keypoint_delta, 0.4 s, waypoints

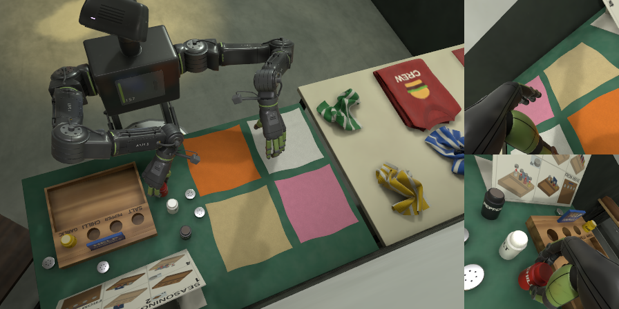R -122 1158 428, 0 100 0, -47 0 -88, 32, tips 15 23 124, 24 71 125, 6 70 125, -10 41 57, -22 41 52. L 221 1010 555, 0 100 0, -38 0 93, 96, tips 15 12 123, 21 -106 124, 4 -106 125, -13 -107 122, -28 -104 102. Base. Camera 1216, 10 89 44, 99 -11 0

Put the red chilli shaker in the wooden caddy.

R498452498493501487507501514t502521494i498488497m500489496r500501499l500501499 L500500500500500500500499500 B500500500
